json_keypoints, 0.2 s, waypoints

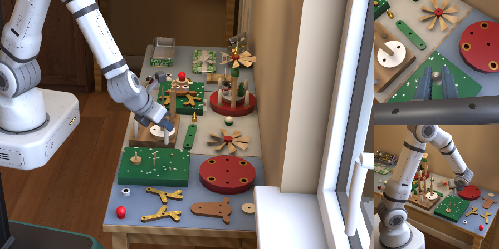R 518 -3 150, 36 54 -76, 84 -55 1, 13. Camera 940 -1465 1052, -21 84 -51, 97 25 2
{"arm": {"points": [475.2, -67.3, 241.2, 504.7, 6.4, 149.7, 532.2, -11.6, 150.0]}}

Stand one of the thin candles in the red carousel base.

{"arm": {"points": [517.6, -77.8, 232.3, 561.2, -12.5, 140.5, 582.1, -32.1, 140.9]}}
